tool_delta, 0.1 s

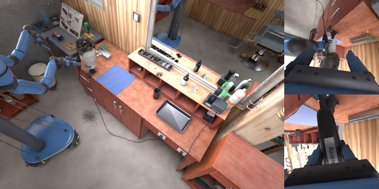R -561 1148 1148, 89 34 32, -36 8 93, 51. L -826 1049 1247, 74 64 -18, 24 0 97, 94. Base. Camera 2095, 6 83 56, 100 -7 0

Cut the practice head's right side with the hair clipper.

R513504520504491500490 L500500500 B500500500
